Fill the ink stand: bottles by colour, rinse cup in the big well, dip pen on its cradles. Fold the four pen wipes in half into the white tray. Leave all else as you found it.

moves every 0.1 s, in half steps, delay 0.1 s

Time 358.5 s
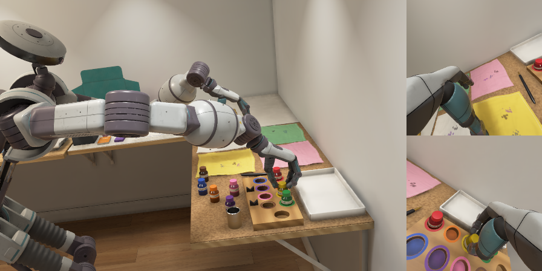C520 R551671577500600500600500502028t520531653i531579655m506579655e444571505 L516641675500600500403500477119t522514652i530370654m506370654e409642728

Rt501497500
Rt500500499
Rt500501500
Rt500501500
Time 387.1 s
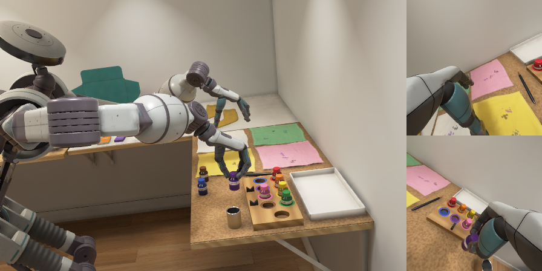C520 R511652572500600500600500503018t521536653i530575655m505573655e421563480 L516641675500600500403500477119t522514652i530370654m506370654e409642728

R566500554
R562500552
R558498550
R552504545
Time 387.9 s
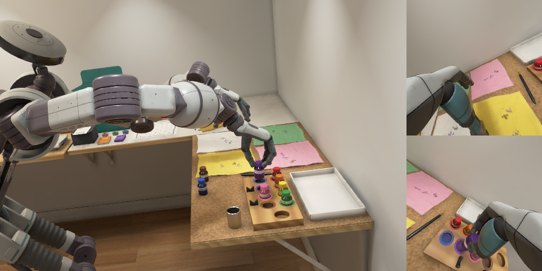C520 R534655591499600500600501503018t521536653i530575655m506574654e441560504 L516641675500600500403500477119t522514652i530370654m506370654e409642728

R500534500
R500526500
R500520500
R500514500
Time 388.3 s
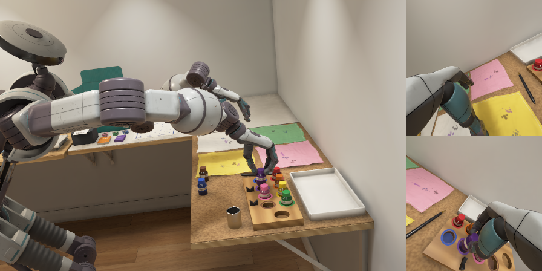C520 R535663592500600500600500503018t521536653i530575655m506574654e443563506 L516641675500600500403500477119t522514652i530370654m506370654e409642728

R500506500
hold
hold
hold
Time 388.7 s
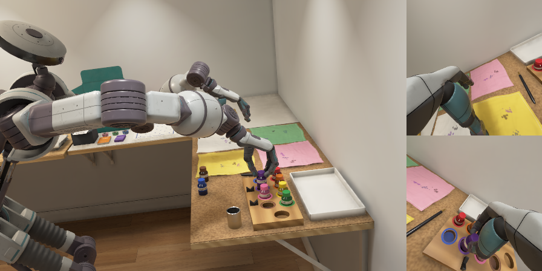C520 R535665592500600500600500503018t521536653i530575655m506574654e443564506 L516641675500600500403500477119t522514652i530370654m506370654e409642728

R500502500
R501504503
R501508503
R502508501
R501510498
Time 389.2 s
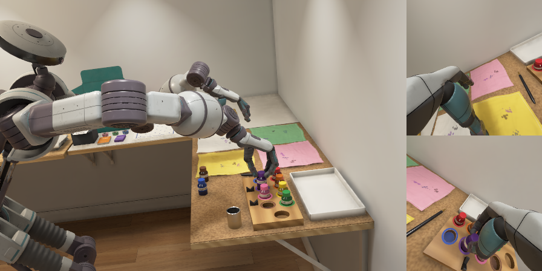C520 R535666592500600500600500503018t521536653i530575655m506574654e444564506 L516641675500600500403500477119t522514652i530370654m506370654e409642728

R500510500
R500512500
R500510500e503514499
R500510500e500512496
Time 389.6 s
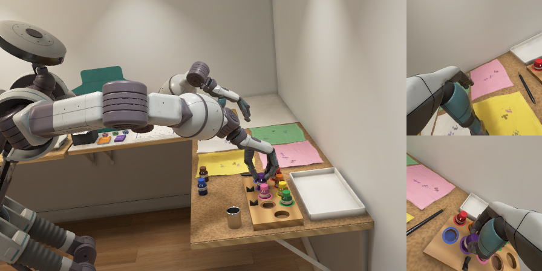C520 R535667592500600500600500503018t521536653i530575655m506574654e444565507 L516641675500600500403500477119t522514652i530370654m506370654e409642728

R500510500
R500510500
R500510500
R500510500
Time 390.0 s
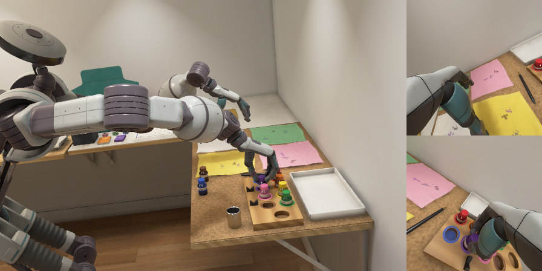C520 R535670592500600500600500503018t521536653i530575655m506574654e444567507 L516641675500600500403500477119t522514652i530370654m506370654e409642728

R500508500
R500500500
hold
R501500498
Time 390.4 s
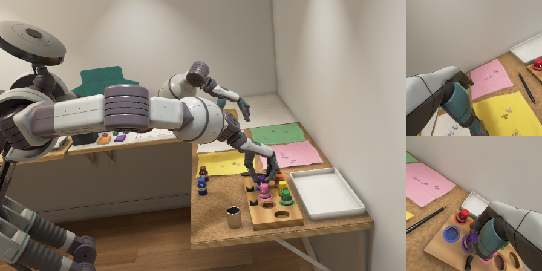C520 R535671592500600500600500503018t521536653i530574655m506573654e445567507 L516641675500600500403500477119t522514652i530370654m506370654e409642728

hold
hold
hold
Rt500508498i500494498m500497499
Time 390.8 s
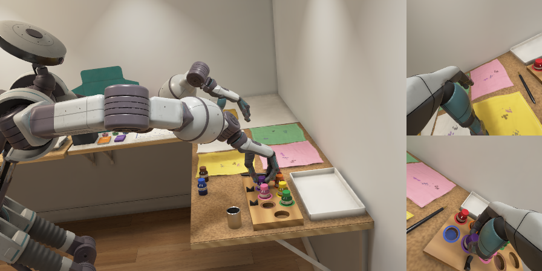C520 R535671592500600500600500503018t521536653i530574655m506573654e445567507 L516641675500600500403500477119t522514652i530370654m506370654e409642728

Rt500502500i500498500m500499500
Rt500499500i500501500m500501500
hold
Ri500501500m500501500
Rt500499500i500501500m500501500
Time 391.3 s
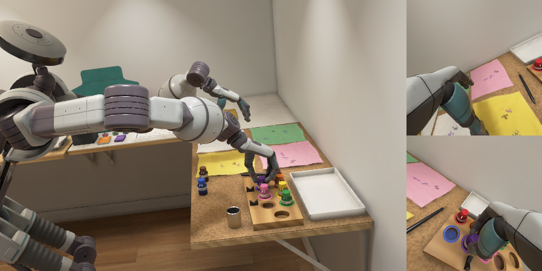C520 R535671592500600500600500503021t521534653i530575655m506574654e444567507 L516641675500600500403500477119t522514652i530370654m506370654e409642728

Rt500497500i500504500m500504500
Rt500493499i500510499m500510499
Rt501491500i500513500m500513500
Rt501494500i500510500
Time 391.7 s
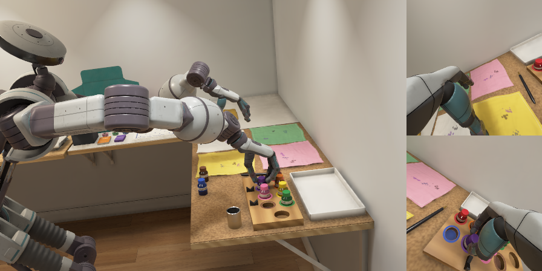C520 R535671592500600500600500503028t521531653i530579655m506579654e444567507 L516641675500600500403500477119t522514652i530370654m506370654e409642728

Rt500498500i500505500
Rt500501500i500501500m500503500
Rt500502500m500501500
hold
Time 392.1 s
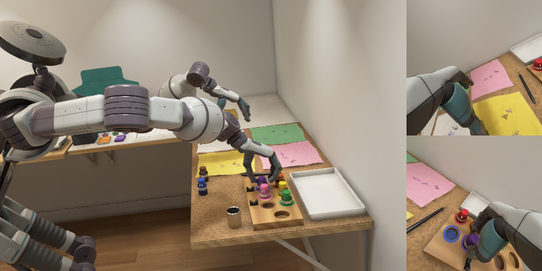C520 R535671592500600500600500503043t521525653i530589655m506588654e444567507 L516641675500600500403500477119t522514652i530370654m506370654e409642728

hold
R500494500
R500486500
R500472500
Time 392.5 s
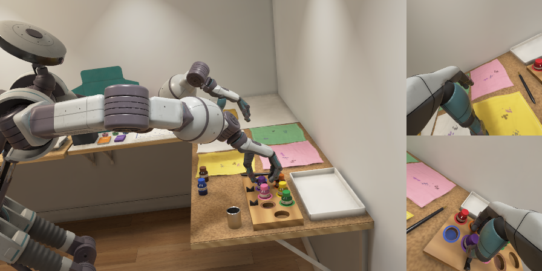C520 R535671592500600500600500503041t522527653i530589655m506589654e444567507 L516641675500600500403500477119t522514652i530370654m506370654e409642728

R497460501
R487452505
R473454507
R449468512
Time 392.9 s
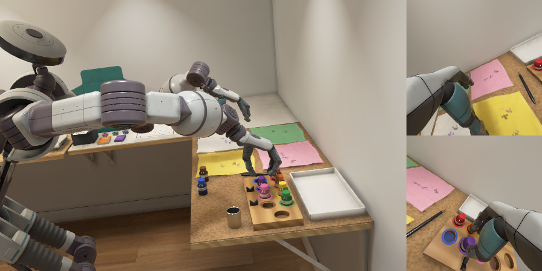C520 R534663592500600500600500503041t522527653i530589655m506589654e443563505 L516641675500600500403500477119t522514652i530370654m506370654e409642728

R428488518
R417500519
R416504521e487500481
R418502522e490502484
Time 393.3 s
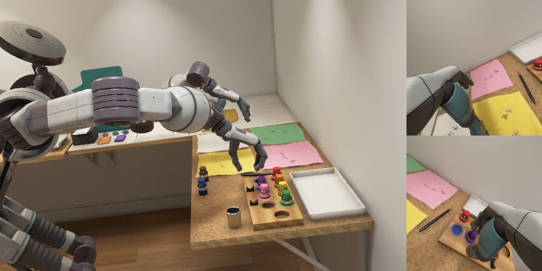C520 R521659595501600500600499502041t522527653i530589655m506589654e439560501 L516641675500600500403500477119t522514652i530370654m506370654e409642728

R418502522499502502500e492502488
R417502519
R417504519
R417504519
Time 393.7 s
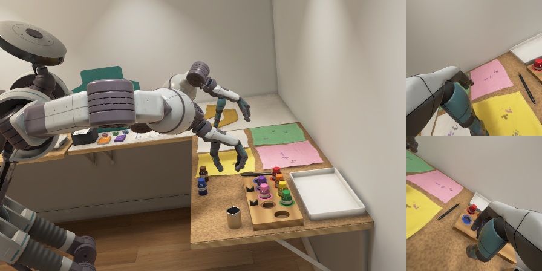C520 R504659600501600500600499502041t522527653i530589655m506589654e437561498 L516641675500600500403500477119t522514652i530370654m506370654e409642728

R418504520
R423504520
R431506517
R446520513
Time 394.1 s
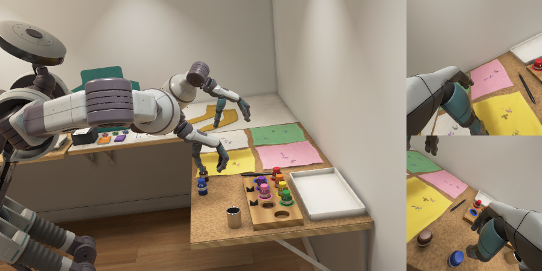C520 R489660603501600500600499502041t522527653i530589655m506589654e437560498 L516641675500600500403500477119t522514652i530370654m506370654e409642728

R463534510
R482542505e513526506
R495542502
R500538500
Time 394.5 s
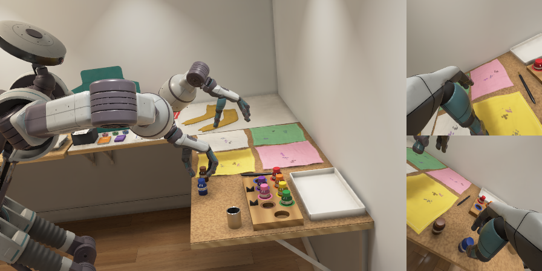C520 R479665606500600500600500502041t522527653i530589655m506589654e439562500 L516641675500600500403500477119t522514652i530370654m506370654e409642728

R500530500
R500520500
R500512500
R500506500
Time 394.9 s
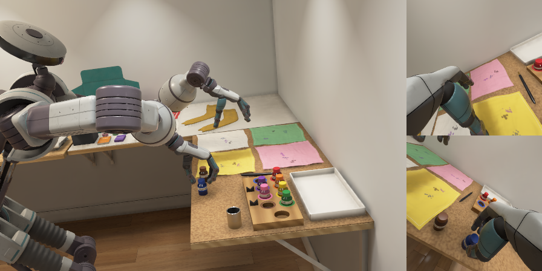C520 R479672606500600500600500502041t522527653i530589655m506589654e441566501 L516641675500600500403500477119t522514652i530370654m506370654e409642728

hold
hold
Rt500502500i500497500m500499500
R503500499t500505500i500494500m500495500
Ri500494500
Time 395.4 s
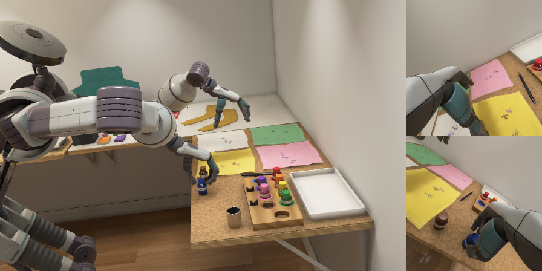C520 R479673606500600500600500502040t522528653i530588655m506588654e441566501 L516641675500600500403500477119t522514652i530370654m506370654e409642728

Rt500504500i500494500m500495500
Rt500504500i500494500m500495500
Ri500494500m500495500
Rt500504500i500494500m500495500
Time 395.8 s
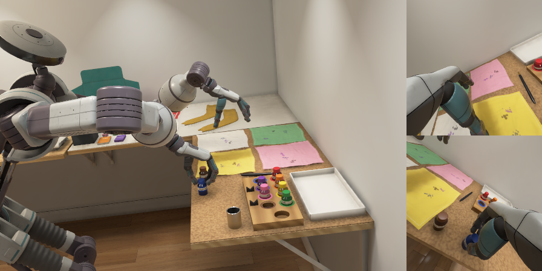C520 R479673606500600500600500502027t522533653i530580655m506582654e441566501 L516641675500600500403500477119t522514652i530370654m506370654e409642728

Rt500504500i500494500m500495500
Rt500499500i500494500m500495500
Ri500499499m500495500
Rm500495500
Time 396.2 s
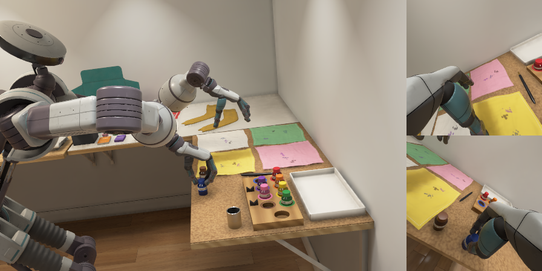C520 R479673606500600500600500502021t522534654i530576656m506576654e441566501 L516641675500600500403500477119t522514652i530370654m506370654e409642728

Rm500495500
Rt500502500i500499500m499500500
Rt500507499i500496499m500500499
Rt500511498i500494499m500499499
hold
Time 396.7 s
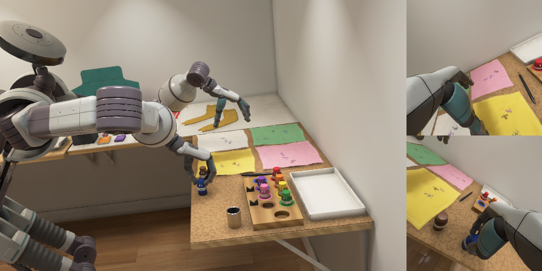C520 R479673606500600500600500502020t522533654i530575655m505573655e441566501 L516641675500600500403500477119t522514652i530370654m506370654e409642728

Ri500494499m500496499
hold
hold
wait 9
R500494500
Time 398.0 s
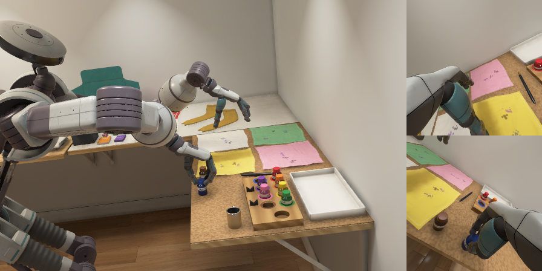C520 R479673606500600500600500502018t521534653i530574655m505573655e441566501 L516641675500600500403500477119t522514652i530370654m506370654e409642728

R500484500
R500470500
R500456500
R504440502
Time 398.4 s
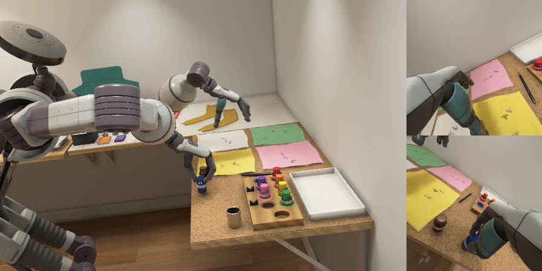C520 R479669606500600500600500502018t521534653i530574655m505573655e440565501 L516641675500600500403500477119t522514652i530370654m506370654e409642728

R513434501t501511497i499493497
R539448500t501512497i499492497m501496498
R567470502
R587488502e510500516
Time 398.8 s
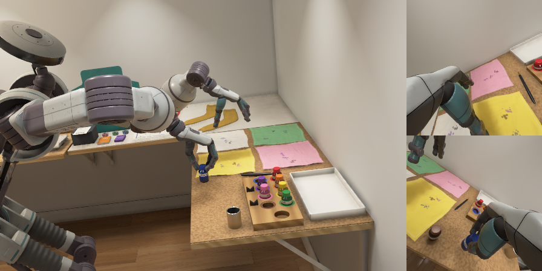C520 R482658606500600500600500502018t521535653i530574655m506573655e437558499 L516641675500600500403500477119t522514652i530370654m506370654e409642728

R593496503
R591500502
R591498504
R589498503
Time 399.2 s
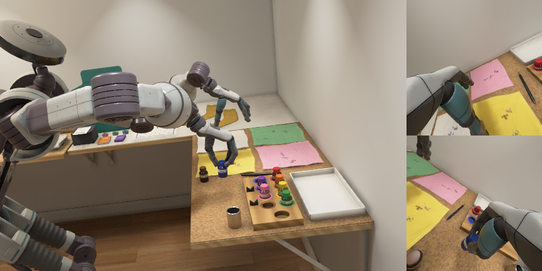C520 R503657606499600500600501502018t522535653i530574655m506573655e440558503 L516641675500600500403500477119t522514652i530370654m506370654e409642728

R591498504
R587500502e519512526
R581500501
R572502502
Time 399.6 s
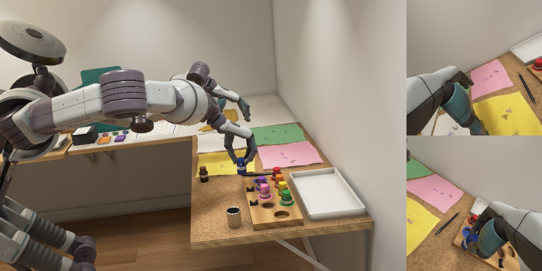C520 R521657607499600500600501502018t522535653i530574655m506573655e444558509 L516641675500600500403500477119t522514652i530370654m506370654e409642728

R563502502
R548512502
R533524500
R518532499
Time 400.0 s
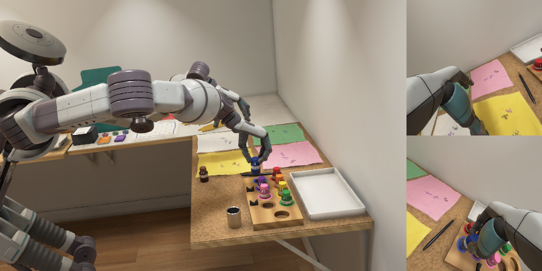C520 R532658607499600500600501502018t522535653i530574655m506573655e447560515 L516641675500600500403500477119t522514652i530370654m506370654e409642728

R509530500
R503524499
R500516500
R499506502501500498500
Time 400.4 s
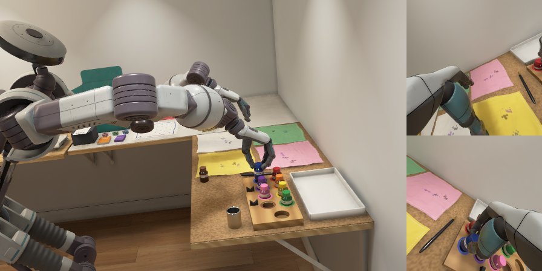C520 R535664607500600500600500502018t522535653i530574655m506573655e449563517 L516641675500600500403500477119t522514652i530370654m506370654e409642728

hold
R498500499
hold
hold
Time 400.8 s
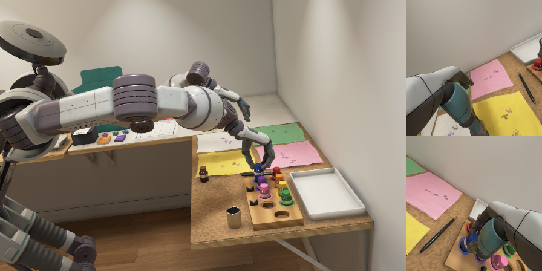C520 R535665607500600500600500502018t521535653i530574655m506573655e449564517 L516641675500600500403500477119t522514652i530370654m506370654e409642728

hold
R500500500
R503502499
R503506499
R501510498
R500512500
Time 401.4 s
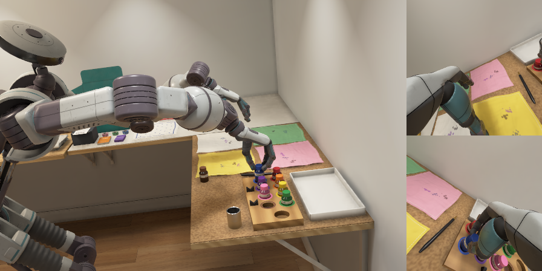C520 R535666607500600500600500502018t522535653i530574655m506573655e449564517 L516641675500600500403500477119t522514652i530370654m506370654e409642728

R500512500
R500512500
R500512500
R500512500
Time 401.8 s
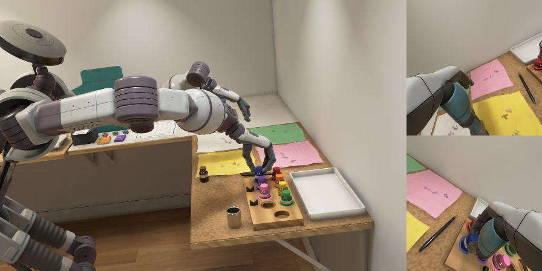C520 R535668607500600500600500502018t522535653i530574655m506573655e450565517 L516641675500600500403500477119t522514652i530370654m506370654e409642728

R500510500
R500510500
R499508502
R499506502
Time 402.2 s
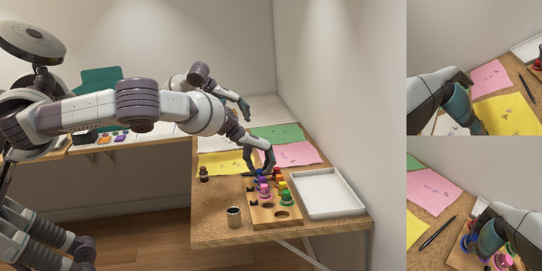C520 R535671607500600500600500502018t522535653i530574655m506573655e450566518 L516641675500600500403500477119t522514652i530370654m506370654e409642728

hold
hold
Rt500506499i500496499m500498499
R500502500t499500500i500499500m500499500
Rt500499500i500501500m500501500
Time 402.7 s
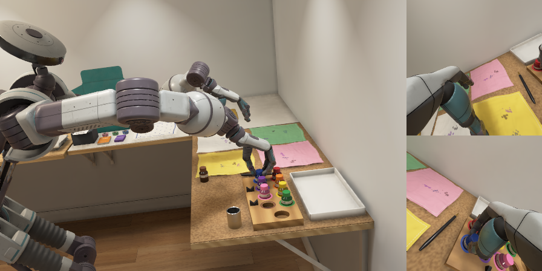C520 R535671607500600500600500502019t521534653i530574655m506573654e450567518 L516641675500600500403500477119t522514652i530370654m506370654e409642728

hold
Rt500499500i500502500m500502500
Rm500502500
Rt500495500i500506500m500506500
Rt500492500i500511500m500512500
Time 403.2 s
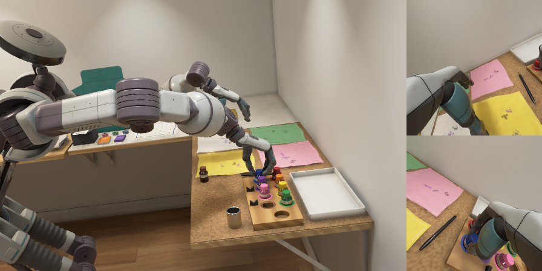C520 R535671607500600500600500502023t521532653i530576655m506575654e450567518 L516641675500600500403500477119t522514652i530370654m506370654e409642728

Rt500491500i500512500m500513500
Rt500496500m500509500
Rt500500499
Rt500502500
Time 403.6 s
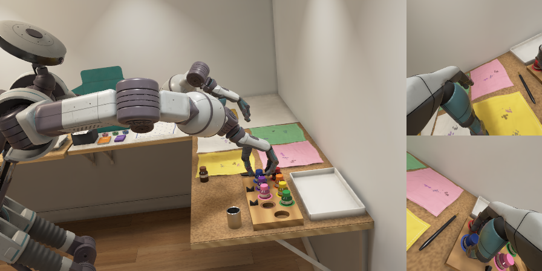C520 R535671607500600500600500502043t521524654i530588655m506588654e450567518 L516641675500600500403500477119t522514652i530370654m506370654e409642728

Rt500503500
hold
hold
hold
R500492500
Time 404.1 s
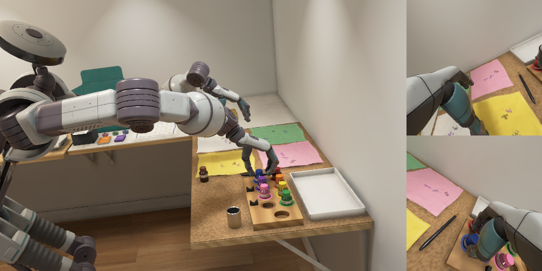C520 R535671607500600500600500502041t521527653i530589655m506589654e450567518 L516641675500600500403500477119t522514652i530370654m506370654e409642728

R500484500
R500470500
R497462501e494488493
R489452506
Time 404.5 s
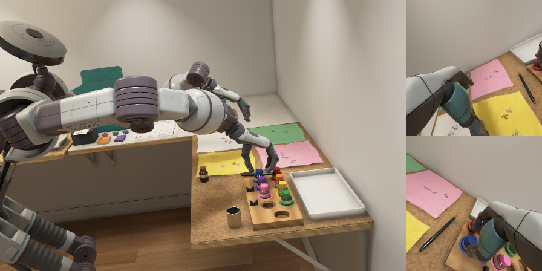C520 R535668607500600500600500502041t521527653i530589655m506589654e450565517 L516641675500600500403500477119t522514652i530370654m506370654e409642728

R474452510
R451466522
R431488532
R421500539
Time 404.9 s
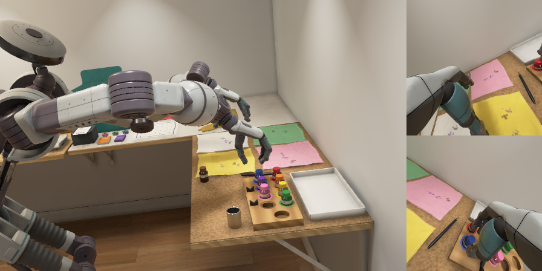C520 R528659610501600500600499502041t521527653i530589655m506589654e448561515 L516641675500600500403500477119t522514652i530370654m506370654e409642728

R420504541499500502500
R421504539
R421502539e504496511
R421502539e505496513
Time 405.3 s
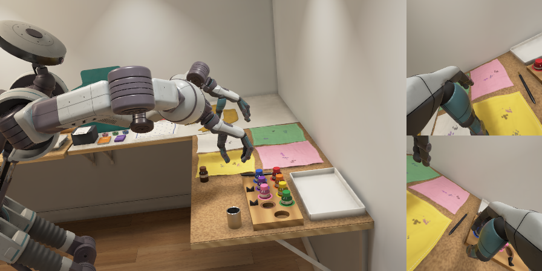C520 R513659617501600500600499502041t521527653i530589655m506589654e448558517 L516641675500600500403500477119t522514652i530370654m506370654e409642728

R419504538e508502517
R422502537e510520511
R422502537e512526512
R427504535e512518517
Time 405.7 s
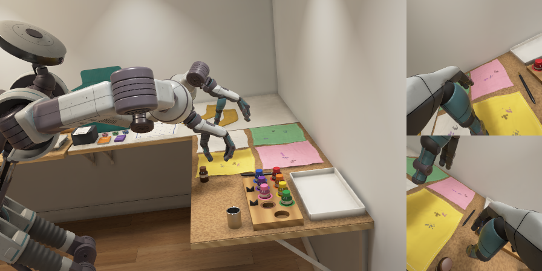C520 R495659626501600500600499501041t521527653i530589655m506589654e449559519 L516641675500600500403500477119t522514652i530370654m506370654e409642728

R432506533
R446518526
R461530519
R480540511
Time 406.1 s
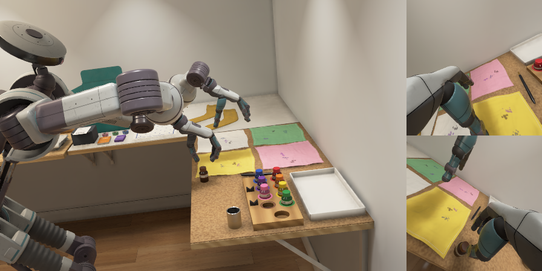C520 R483661632501600500600499501041t521527653i530589655m506589654e452562523 L516641675500600500403500477119t522514652i530370654m506370654e409642728

R493544501499500502500
R500540500
R500530500
R500520500
